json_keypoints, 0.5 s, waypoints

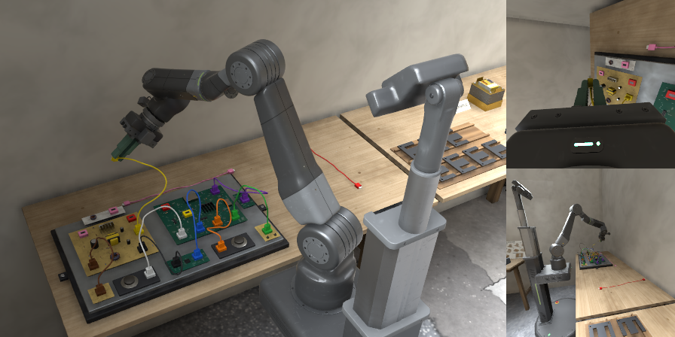R 592 335 232, 4 75 -66, 6 -66 -75, 9. Base. Camera -741 671 1206, 69 -39 -61, -48 -88 2
{"arm": {"points": [586.9, 244.5, 310.9, 590.6, 344.3, 242.7, 592.4, 325.2, 221.0]}, "base": [0.0, 0.0, 0.000]}

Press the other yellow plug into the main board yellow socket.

{"arm": {"points": [544.9, 184.2, 343.1, 555.4, 281.1, 272.4, 545.3, 270.3, 258.9]}, "base": [-0.1, 0.1, 0.000]}
